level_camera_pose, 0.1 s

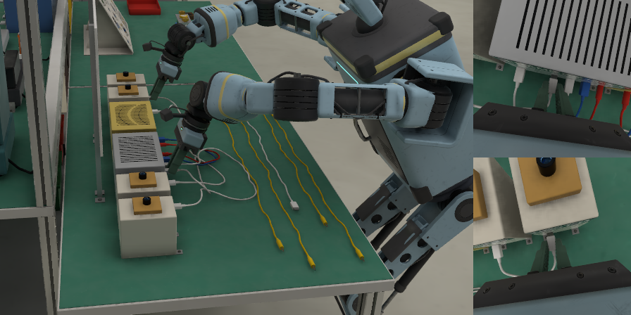R -227 818 2048, -41 91 -9, -19 1 98, 15. L -127 817 1553, -41 91 -10, -21 1 98, 15. Base. Camera 868, 2 45 89, 100 -5 0
R443704762459591491481501598015 L468704638459591490479501598015 B500500500

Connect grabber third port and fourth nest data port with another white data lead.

R442704762459591491481501598000 L467704638459590490479501598000
